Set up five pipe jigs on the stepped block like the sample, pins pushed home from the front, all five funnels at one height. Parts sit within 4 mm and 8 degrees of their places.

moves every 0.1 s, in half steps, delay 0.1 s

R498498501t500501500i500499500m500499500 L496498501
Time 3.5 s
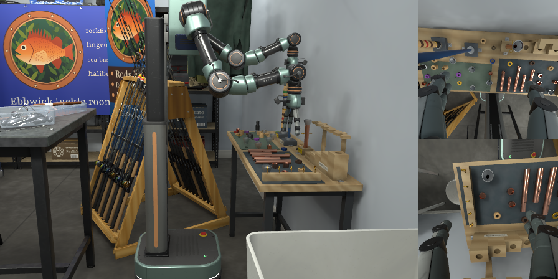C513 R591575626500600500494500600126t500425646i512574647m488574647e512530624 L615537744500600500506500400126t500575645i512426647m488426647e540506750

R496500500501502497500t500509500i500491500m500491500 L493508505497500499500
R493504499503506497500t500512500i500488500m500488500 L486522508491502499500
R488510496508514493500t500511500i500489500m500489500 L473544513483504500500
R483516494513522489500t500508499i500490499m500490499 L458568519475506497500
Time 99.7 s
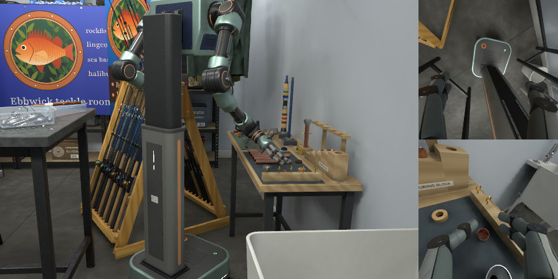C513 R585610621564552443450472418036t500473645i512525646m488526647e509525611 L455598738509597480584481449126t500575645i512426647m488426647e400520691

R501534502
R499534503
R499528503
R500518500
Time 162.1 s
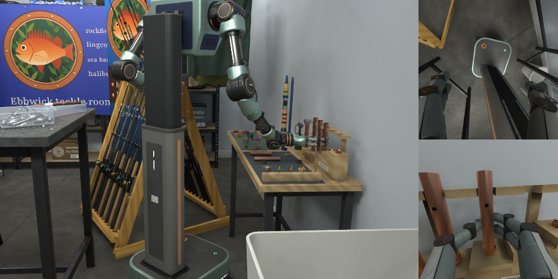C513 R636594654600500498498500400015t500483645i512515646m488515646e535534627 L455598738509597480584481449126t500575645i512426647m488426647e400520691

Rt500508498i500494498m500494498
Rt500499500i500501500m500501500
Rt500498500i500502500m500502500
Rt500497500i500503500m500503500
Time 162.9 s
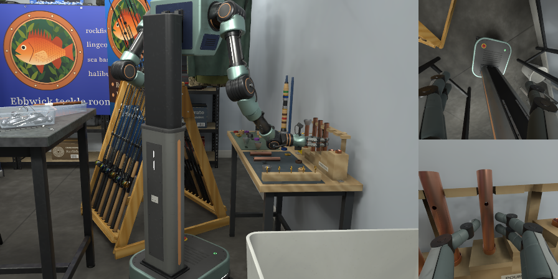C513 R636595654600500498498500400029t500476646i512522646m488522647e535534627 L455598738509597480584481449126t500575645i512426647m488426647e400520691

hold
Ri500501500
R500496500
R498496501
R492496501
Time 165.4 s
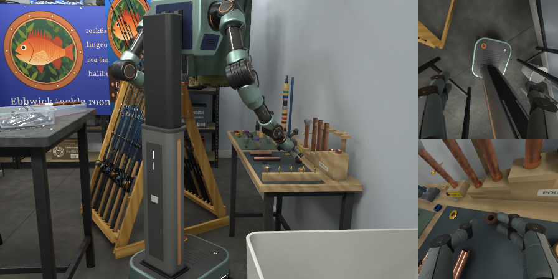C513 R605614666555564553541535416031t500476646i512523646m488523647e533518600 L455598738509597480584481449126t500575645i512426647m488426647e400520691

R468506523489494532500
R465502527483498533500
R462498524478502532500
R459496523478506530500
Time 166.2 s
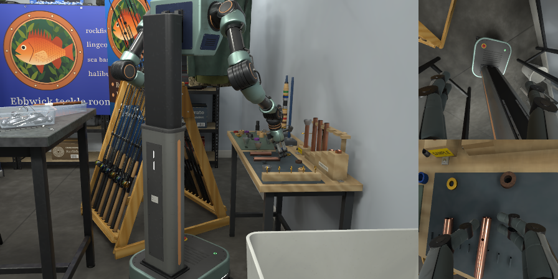C513 R587615674522594527521522405031t500476646i512523646m488523647e533521603 L455598738509597480584481449126t500575645i512426647m488426647e400520691

R450494509473512524500
R449496507473512524500
R450496509475512523500
R458494508480508519500
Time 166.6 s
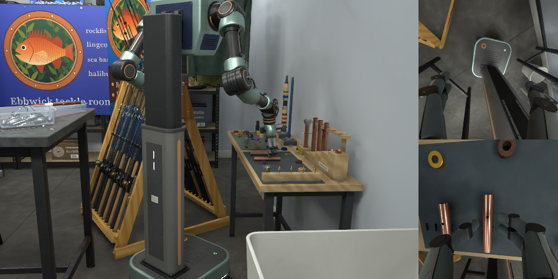C513 R578614675509599509511508401031t500476646i512523646m488523647e529526610 L455598738509597480584481449126t500575645i512426647m488426647e400520691

R470494506488504513500
R484496504494502507500
R494498502497502503500
hold
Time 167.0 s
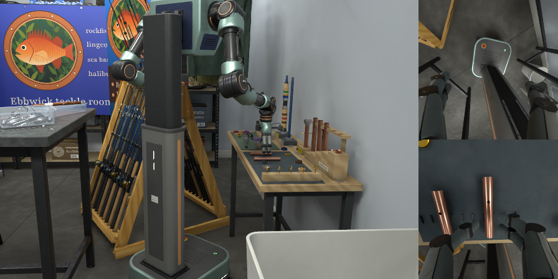C513 R572614676500600500507500400031t500476646i512523646m488523647e526530616 L455598738509597480584481449126t500575645i512426647m488426647e400520691

hold
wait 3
R501500497
hold
hold
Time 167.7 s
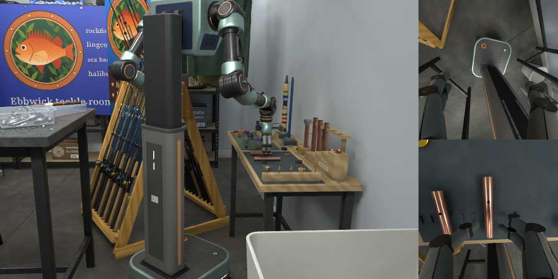C513 R572614676500600500506500400031t500476646i512523646m488523647e527530616 L455598738509597480584481449126t500575645i512426647m488426647e400520691

hold
R500504500
R499512498
R501522497
R500530496500502500500
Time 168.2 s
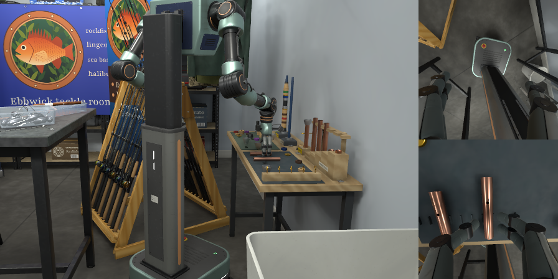C513 R572615676500600500506500400031t500476646i512523646m488523647e527530616 L455598738509597480584481449126t500575645i512426647m488426647e400520691

R499528498
R500524500
R500514500
R500508500
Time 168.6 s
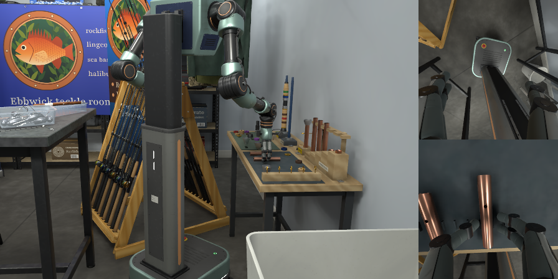C513 R572621675500600500506500400031t500476646i512523646m488523647e526531619 L455598738509597480584481449126t500575645i512426647m488426647e400520691

hold
hold
hold
Ri500495500m500495500
hold
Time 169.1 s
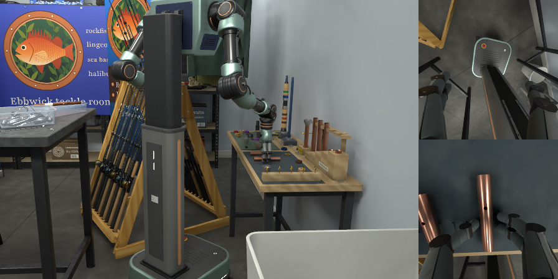C513 R572622675500600500506500400031t500475646i512523646m488523647e526531619 L455598738509597480584481449126t500575645i512426647m488426647e400520691

Rm500495500
Ri500495500m500495500
Ri500495500m500495500
Rm500495500
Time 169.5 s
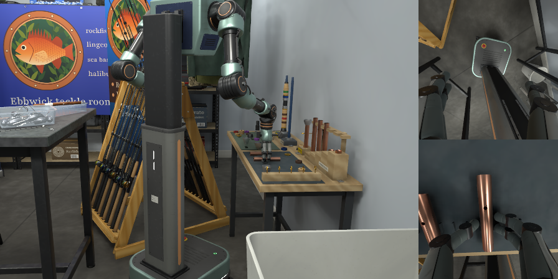C513 R572622675500600500506500400025t500475646i512517647m488517647e526531619 L455598738509597480584481449126t500575645i512426647m488426647e400520691

Ri500495500m500499500
Ri500495500
Ri500495500m500501500
Rt500507498i500497498m500494498
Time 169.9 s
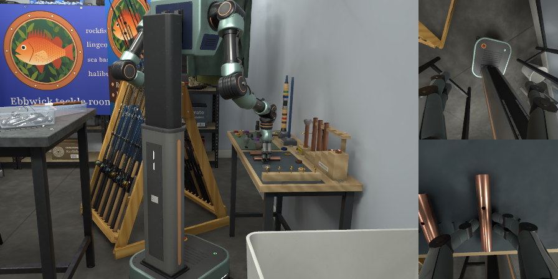C513 R572622675500600500506500400023t500475646i512513647m488516647e526531619 L455598738509597480584481449126t500575645i512426647m488426647e400520691

Rt500513496i500494497m500488496
Rt500518493i500490495m500484494
R498496501t500516494
R498492501t500513496i500489496
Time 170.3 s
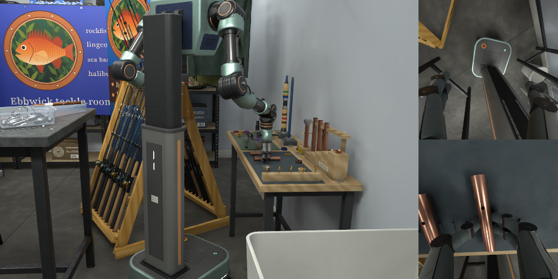C513 R572622675500600500506500400017t500479644i512512646m488514646e526531619 L455598738509597480584481449126t500575645i512426647m488426647e400520691

R502482499501500497500i500488495
R509468496503498497500t500514495
R520470490508496493500
R533482480516494487500
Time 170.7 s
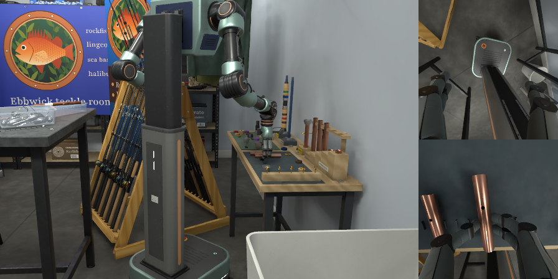C513 R574618674502600502507502400016t500479645i512511646m488513646e527530616 L455598738509597480584481449126t500575645i512426647m488426647e400520691

R544492476523490482500
R550496474529488480500
R550496474530488479500
R547494473529490480500
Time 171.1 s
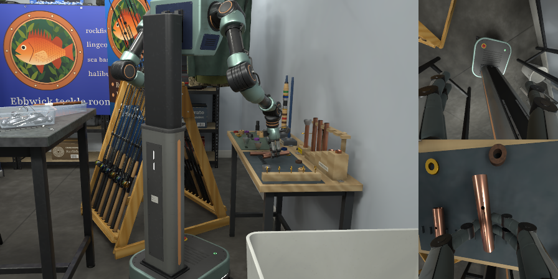C513 R584616669514597521515518403016t500479645i512511646m488513646e533521604 L455598738509597480584481449126t500575645i512426647m488426647e400520691

R545492473528490478500
R545492471526490474500
R544490470524494473500
R543490468522496470500
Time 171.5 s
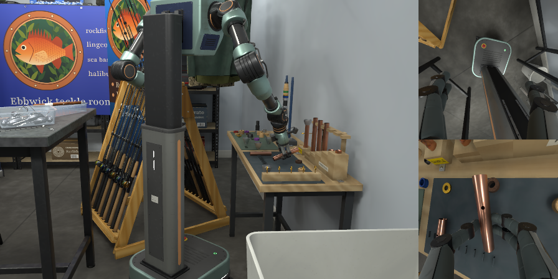C513 R594615663528587541527534410016t500479645i512512646m488513646e539512595 L455598738509597480584481449126t500575645i512426647m488426647e400520691

R541488468519498467500
R540486465516502465500
R536484466514506464500
R531484468509508464500
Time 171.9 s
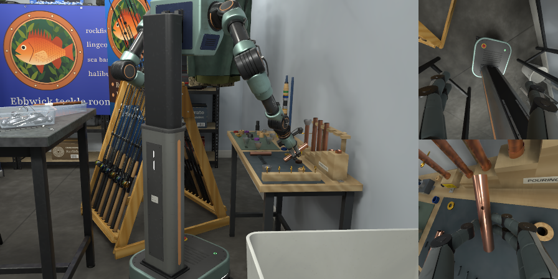C513 R604611656547571552536538415016t500479645i512512646m488513646e539508592 L455598738509597480584481449126t500575645i512426647m488426647e400520691

R529484469503510464500
R524482469500514463500
R523478471500516463500
R521478477497518467500
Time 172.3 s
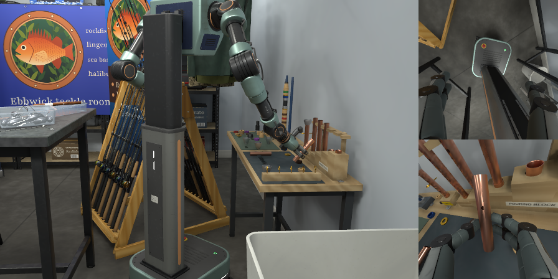C513 R611607649569554549538530413016t500479645i512512646m488513646e534510593 L455598738509597480584481449126t500575645i512426647m488426647e400520691

R520476479496520467500
R520474479496520467500
R520472481494520468500
R520470481494522468500
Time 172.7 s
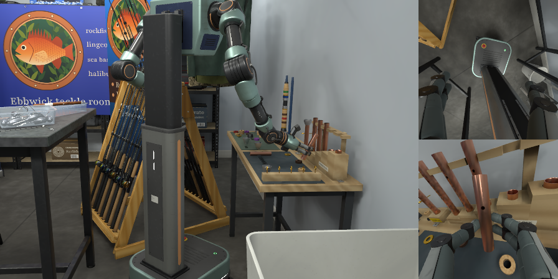C513 R616602643586536536531518407016t500479645i512512646m488513646e530514596 L455598738509597480584481449126t500575645i512426647m488426647e400520691

R520468481493522471500
R521466483493522471500
R521466483493520471500
R521466483493520471500
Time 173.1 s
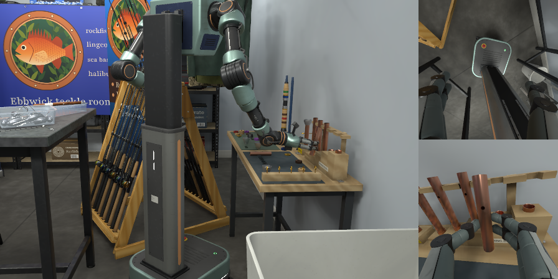C513 R621594638597516519518507402016t500479645i512511646m488513646e527519601 L455598738509597480584481449126t500575645i512426647m488426647e400520691

R525468486492520475500
R531476492495514483500
R532486498498508490500
R528492500
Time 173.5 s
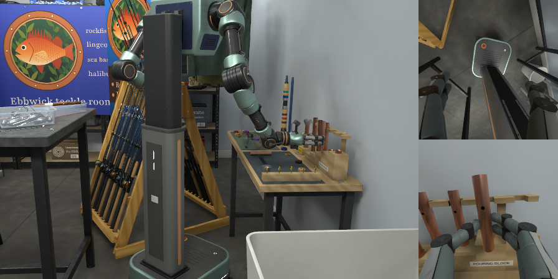C513 R628588635600500506506501400016t500479645i512511646m488513646e530524607 L455598738509597480584481449126t500575645i512426647m488426647e400520691

R517496500499502498500
R507498501
hold
hold
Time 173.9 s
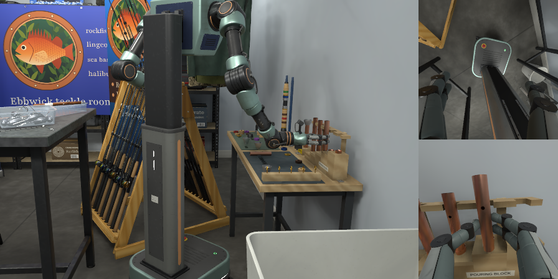C513 R630588635600500506506500400016t500479645i512511646m488513646e532524607 L455598738509597480584481449126t500575645i512426647m488426647e400520691

hold
hold
Ri500488495m500489496
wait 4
R499496503
hold
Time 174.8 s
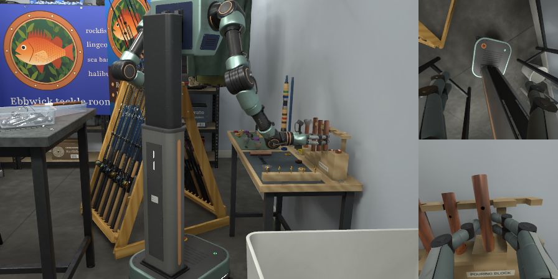C513 R630588635600500506506500400016t500479645i512511646m488513646e532524607 L455598738509597480584481449126t500575645i512426647m488426647e400520691

hold
hold
R503498501
R511496500503498501500
R520496501505498502500
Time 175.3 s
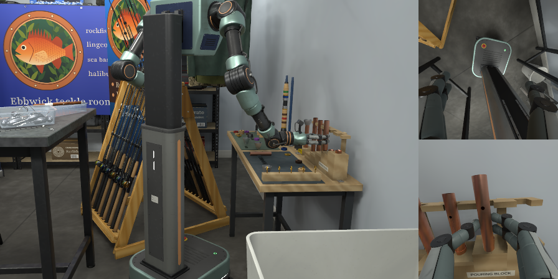C513 R631588635600500506506500400016t500479645i512511646m488513646e532524607 L455598738509597480584481449126t500575645i512426647m488426647e400520691

R526496500507498501500
R526498500506498500500
R522500500504498500500
R511502500
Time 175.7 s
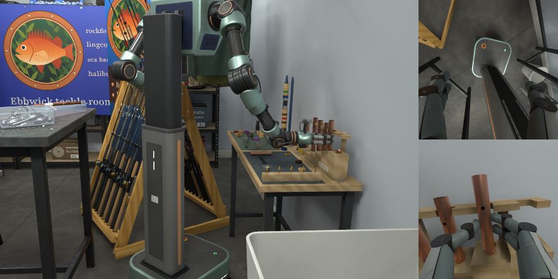C513 R636587635600500508508505400016t500479645i512511646m488513646e536524608 L455598738509597480584481449126t500575645i512426647m488426647e400520691

R503504501
R498508501
R498508501
R499506503
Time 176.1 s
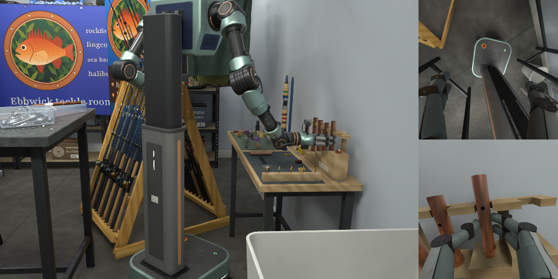C513 R637589635600500508508506400016t500479645i512511646m488513646e537525610 L455598738509597480584481449126t500575645i512426647m488426647e400520691

R499504503
hold
hold
hold
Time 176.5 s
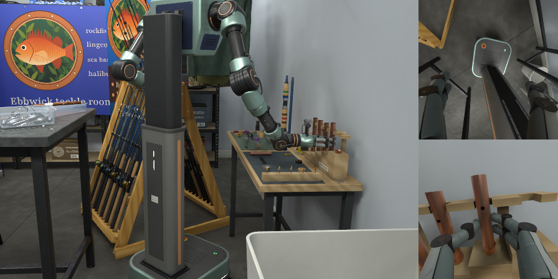C513 R638590635600500508508506400016t500479645i512511646m488513646e537526611 L455598738509597480584481449126t500575645i512426647m488426647e400520691

R498502501t500523490i500482491m500482492
R498506501t500527487i500479489m500479490
R498510501t500528487i500478489m500478490
R498516501
R499518503
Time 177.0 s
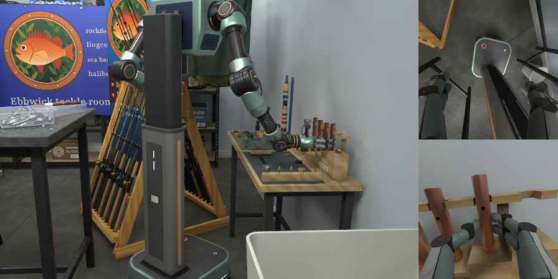C513 R637592635600500508508506400015t500480644i512511646m488513646e537526612 L455598738509597480584481449126t500575645i512426647m488426647e400520691

R498518501
R498516501
R497516499501500502500
R497516499
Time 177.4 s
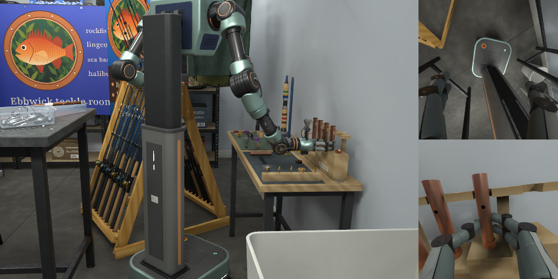C513 R637594635600499508508506400015t500480644i512511646m488513646e538529617 L455598738509597480584481449126t500575645i512426647m488426647e400520691

hold
hold
hold
hold
R497510499
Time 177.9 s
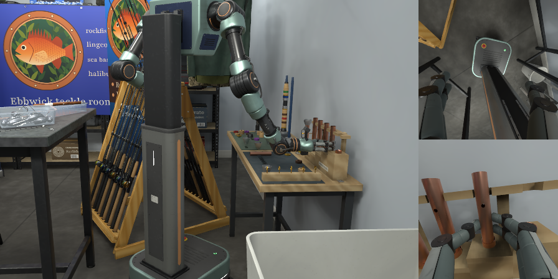C513 R637594635600499508508506400015t500480644i512511646m488513646e538529617 L455598738509597480584481449126t500575645i512426647m488426647e400520691

R497506499
R497500499
R497494499
R497492499
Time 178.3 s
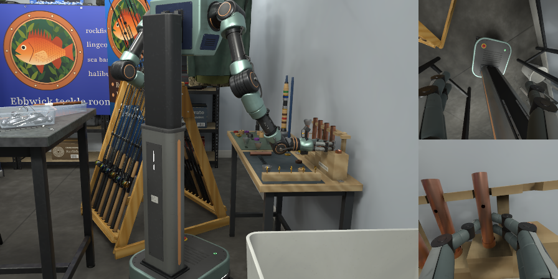C513 R637594635600500508508506400015t500480644i512511646m488513646e538528615 L455598738509597480584481449126t500575645i512426647m488426647e400520691

R498490501
hold
hold
R498496501
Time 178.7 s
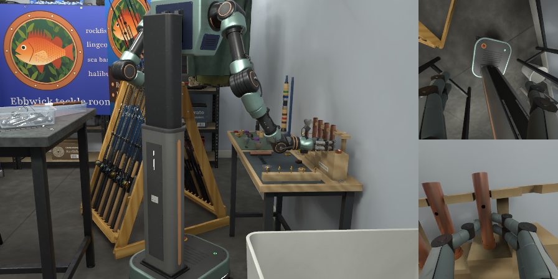C513 R637593635600500508508506401015t500480644i512511646m488513646e537527614 L455598738509597480584481449126t500575645i512426647m488426647e400520691

hold
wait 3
R498500501
R498504501
R496506501t500527487i500477488m500478489
